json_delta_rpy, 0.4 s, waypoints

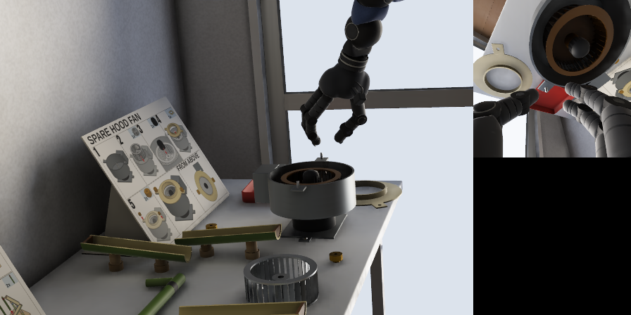R 717 -359 993, 42 -15 -89, 68 71 21, 39, tips 0 -33 176, 15 29 178, -15 29 177. Base. Camera 38 1237 1412, 48 -84 -26, -87 -48 -9

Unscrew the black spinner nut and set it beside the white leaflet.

{"arm": {"position": {"x": 5.3, "y": 59.1, "z": -12.8}, "rotation": {"roll": 11.2, "pitch": 17.2, "yaw": -33.1}, "grip": 0.28, "thumb": {"thumb_x": 0.0, "thumb_y": -0.7, "thumb_z": 1.1}, "index": {"index_x": 0.0, "index_y": 1.8, "index_z": -0.3}, "middle": {"middle_x": 0.0, "middle_y": 3.0, "middle_z": 0.2}}}
